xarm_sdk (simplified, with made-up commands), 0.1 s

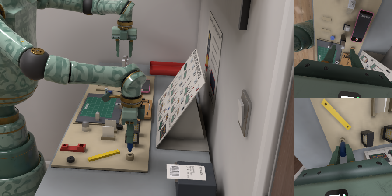R 573 -364 91, 1 0 -100, 0 100 0, 18. L 494 219 197, 0 0 -100, 100 0 0, 44. Base. Camera 656 -1549 741, -3 92 -39, 100 5 4
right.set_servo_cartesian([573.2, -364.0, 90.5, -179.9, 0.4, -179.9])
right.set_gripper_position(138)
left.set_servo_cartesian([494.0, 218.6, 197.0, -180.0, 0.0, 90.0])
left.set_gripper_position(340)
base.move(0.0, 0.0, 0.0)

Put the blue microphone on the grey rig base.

right.set_servo_cartesian([568.9, -336.8, 120.7, -180.0, 0.3, -179.9])
right.set_gripper_position(4)
left.set_servo_cartesian([493.9, 218.7, 197.1, -180.0, 0.0, 90.0])
base.move(0.0, 0.1, 0.0)
